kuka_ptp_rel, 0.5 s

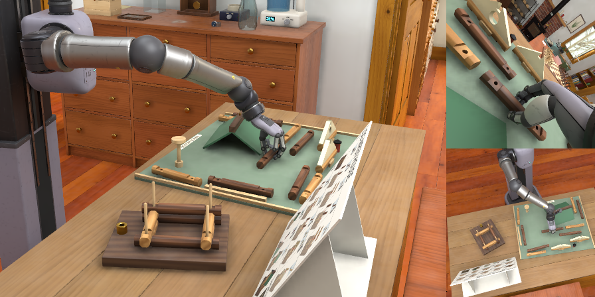R joints 97 10 54 63 -108 -52 85, 652 -27 21, 0 0 -100, 96 -27 0, 17, tips 12 24 105, 20 53 106, 5 54 106, -8 34 55. Torso joints 733. Base. Camera 761 -1505 643, -15 91 -38, 99 17 2

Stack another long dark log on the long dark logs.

PTP_REL {A1 3.08, A2 0.69, A3 0.74, A4 1.74, A5 2.23, A6 -2.38, A7 -0.71}
GRIP(0.6)
SET_thumb({thumb_x 0.2, thumb_y 7.0, thumb_z -1.4})
SET_index({index_x -0.9, index_y -4.3, index_z -1.0})
SET_middle({middle_x -0.8, middle_y -4.2, middle_z -1.5})
SET_ring({ring_x 0.0, ring_y 0.0, ring_z -3.5})
